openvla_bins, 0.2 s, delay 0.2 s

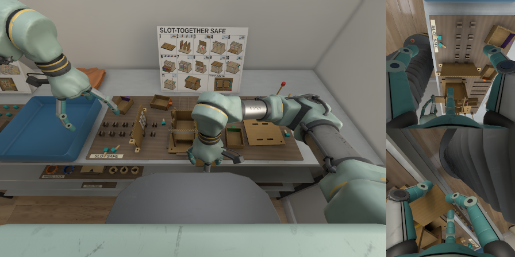R 43 131 509, 0 72 69, -88 32 -34, 50, tips 0 -48 147, -4 -2 141, -40 23 146. L -323 -56 487, 0 58 82, -50 -71 50, 134, tips 0 75 147, 65 -37 146, -65 -37 146. Base. Head 0 54. Camera 564, 0 -58 -82

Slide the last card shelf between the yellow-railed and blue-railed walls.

128 125 130 128 128 128 62 128 128 128 128 128 128 128 128 128 128 128 128 128 128 128 241 128 128 128 128 128 128 128 128 128 128 128 128 128 128
